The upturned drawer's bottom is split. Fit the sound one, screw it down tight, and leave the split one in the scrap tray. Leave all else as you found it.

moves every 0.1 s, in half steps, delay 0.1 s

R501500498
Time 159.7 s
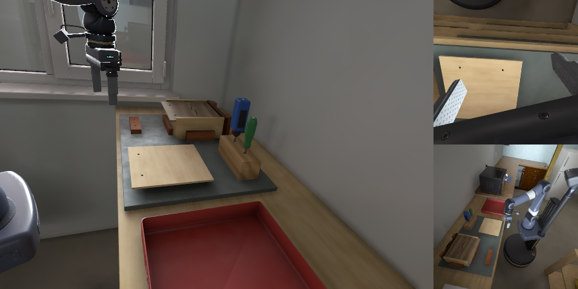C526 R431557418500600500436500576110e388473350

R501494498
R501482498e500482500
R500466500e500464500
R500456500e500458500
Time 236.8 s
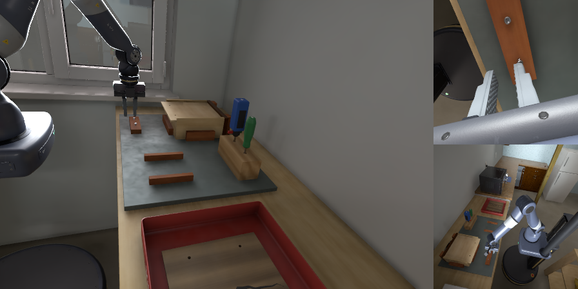C526 R432594484500600500594500534023e402468443

R495496497500500500500
hold
hold
hold
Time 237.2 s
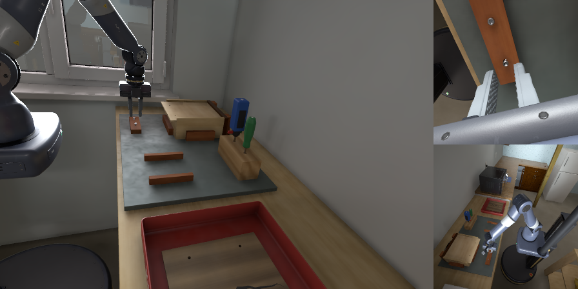C526 R433594484500600500594500534023e403468443

hold
hold
R499512497
R498526496500500500497
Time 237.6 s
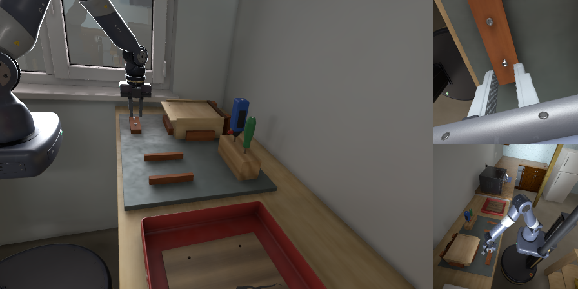C526 R433594484500600500594500534023e403468444

R498536496
R499538494
R499530494
R499518497
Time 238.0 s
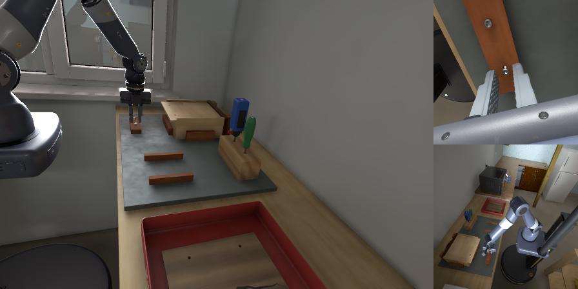C526 R433603483500600500594500534020e407472448

hold
R498500499
R499498497500502500480
hold
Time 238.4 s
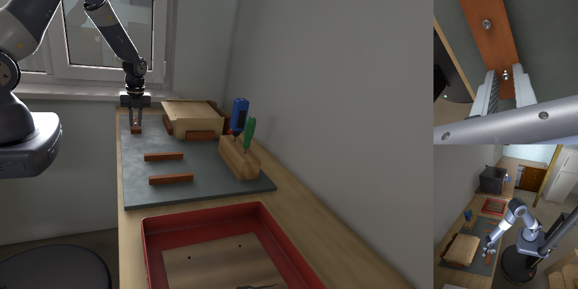C526 R433604483500600500594500534020e407473448

hold
hold
hold
hold
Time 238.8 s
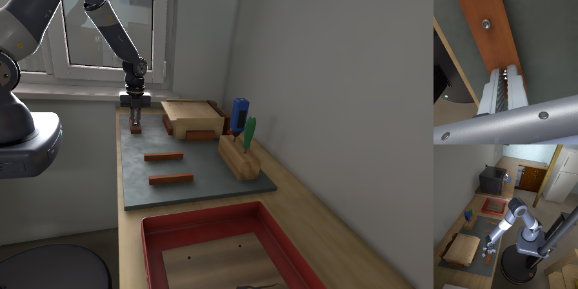C526 R433604483500600500594500533008e407473448

R498494499
R498486499
R499478497502500501500
R504472498
R520464498
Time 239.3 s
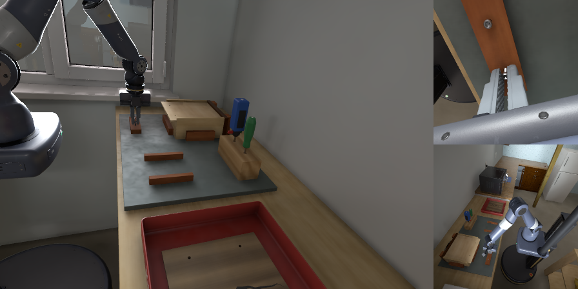C526 R433601483500600500594500533008e405471446

R538456500
R561446505
R576440507
R584444505
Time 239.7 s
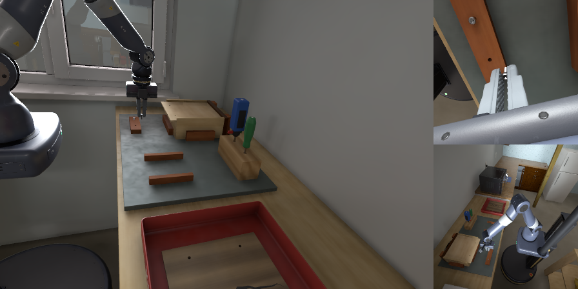C526 R443590484499600500594500533008e407468441

R590450507
R592468508
R590486507
R570496506
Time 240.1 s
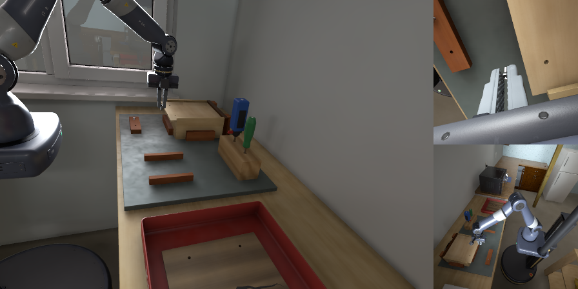C526 R463582486499600500594501533008e416473440

R546498503
R522498499
hold
hold
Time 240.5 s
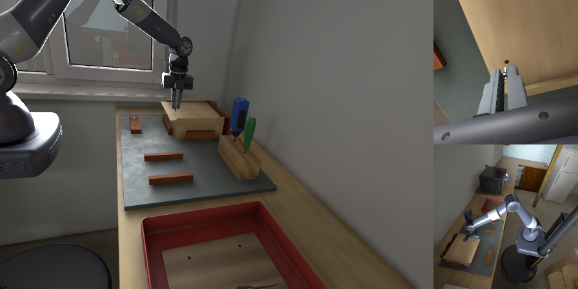C526 R472582487499600500594501533008e419476441

hold
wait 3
R497498498
hold
hold
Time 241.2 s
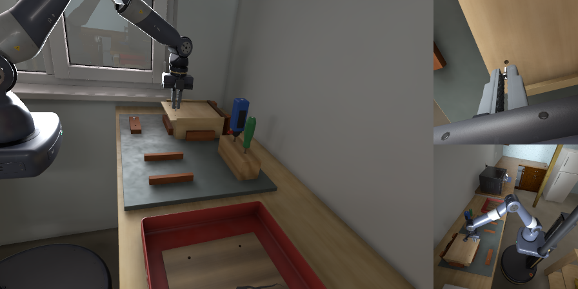C526 R471582487500600500594500533008e419476441

hold
R501500498
R500504500
R500508500
R500510500501498498500
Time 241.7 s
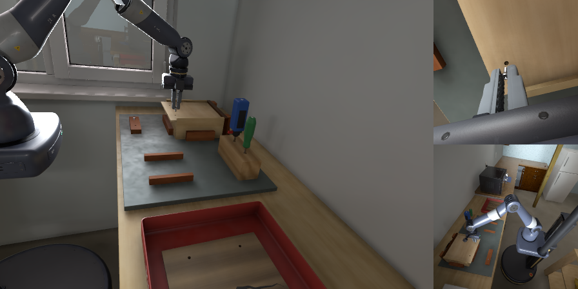C526 R472583487500600500594500533008e419476441

R500510500
R498510499500500500500
R499508497
R499508494
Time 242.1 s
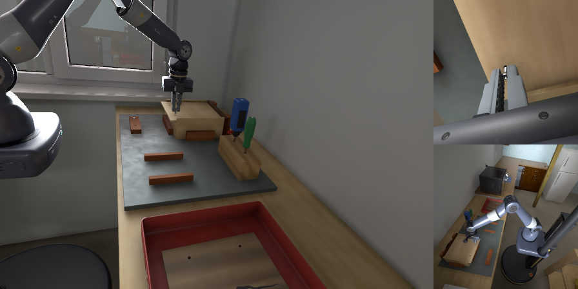C526 R472585488500600500594500534008e420477442

R499508494
R499508497
R498506499
hold
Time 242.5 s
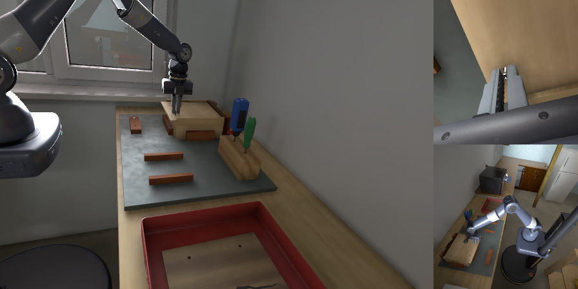C526 R472587487500600500594500534008e421478442

hold
R499498497500500500510
R499498497500500500509
hold
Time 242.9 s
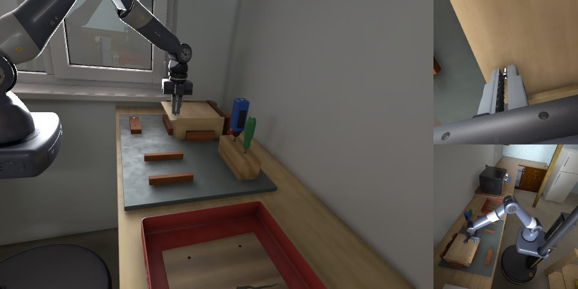C526 R472587487500600500594500534016e421478442

hold
R499498497500500500507
R499492497
R499486497
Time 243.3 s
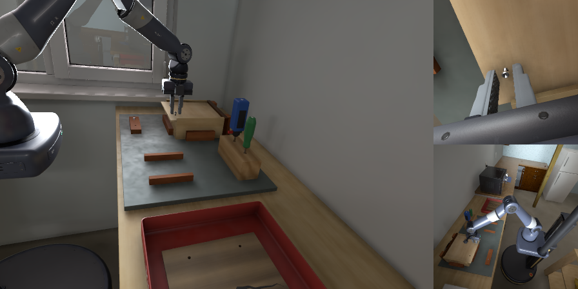C526 R472587487500600500594500534024e421478442

R494478499
R486472500
R464476506
R437490510
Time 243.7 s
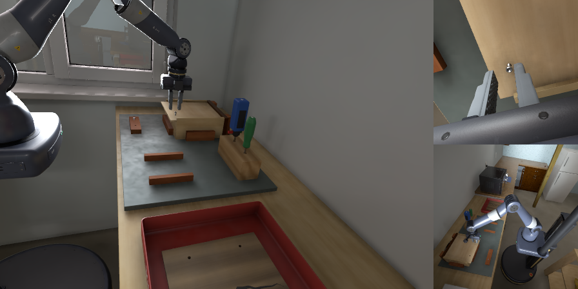C526 R468582488500600500594500534024e417475441

R418504515
R407518517
R406532519
R407542520
